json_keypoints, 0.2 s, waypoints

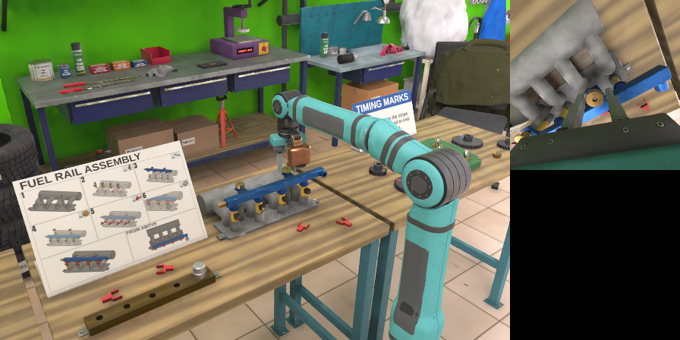R 614 -43 149, 0 0 -100, -42 -91 -1, 38. Base. Camera -399 882 816, 71 -55 -44, -62 -78 -2
{"arm": {"points": [613.8, -44.0, 269.4, 626.3, -17.3, 149.6, 602.0, -69.6, 149.3]}, "base": [0.0, 0.0, 0.000]}

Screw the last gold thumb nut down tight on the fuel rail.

{"arm": {"points": [614.3, -43.6, 270.1, 619.3, -32.5, 150.1, 609.4, -54.6, 150.1]}, "base": [0.1, 0.2, 0.000]}
